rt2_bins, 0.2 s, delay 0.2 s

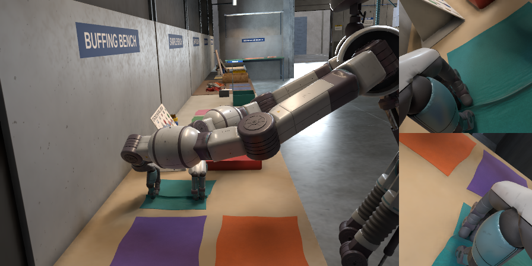R 654 330 19, 0 1 -100, -24 97 1, 14, tips 22 43 151, 29 76 153, 6 79 153. L 841 367 18, 1 0 -100, -23 97 0, 10, tips 23 -46 150, 30 -75 152, 6 -79 153. Base. Camera 208 1539 586, 33 -91 -24, -94 -33 -5

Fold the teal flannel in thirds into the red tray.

0 128 128 128 128 128 128 209 128 126 128 128 130 129 128 128 128 128 127 128 128 128 128 191 127 129 129 128 128 128 128 129 129 128 128 128
